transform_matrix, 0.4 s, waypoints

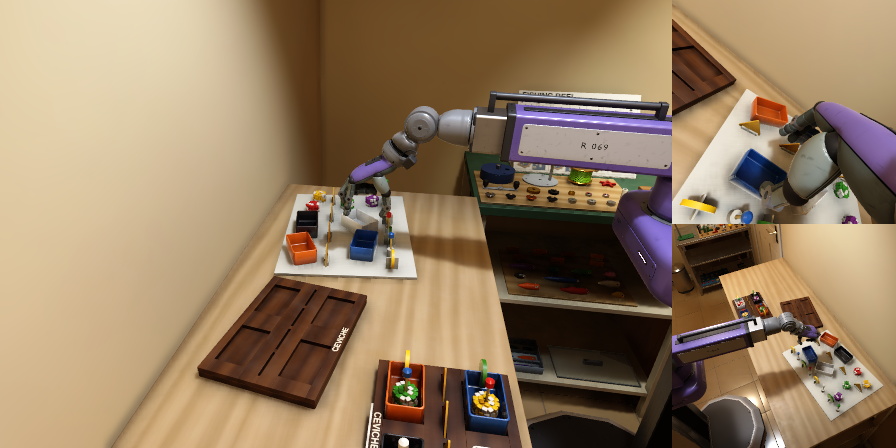R 680 -13 127, 0 1 -100, 100 1 0, 65, tips 15 7 122, 24 88 123, 6 88 123, -9 31 78, -19 33 70. Base. Camera 522 957 599, 20 -87 -46, -97 -23 1
matrix: -0.014 1.000 -0.003 0.680 1.000 0.014 0.008 -0.013 0.008 -0.003 -1.000 0.127; gripper: 0.065; thumb: 0.015 0.007 0.122; index: 0.024 0.088 0.123; middle: 0.006 0.088 0.123; ring: -0.009 0.031 0.078; little: -0.019 0.033 0.070
base: 0.000 0.000 0.000

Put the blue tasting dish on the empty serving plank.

matrix: -0.011 1.000 -0.003 0.678 1.000 0.011 0.003 -0.042 0.003 -0.003 -1.000 0.064; gripper: 0.066; ring: -0.009 0.031 0.077; little: -0.018 0.033 0.071
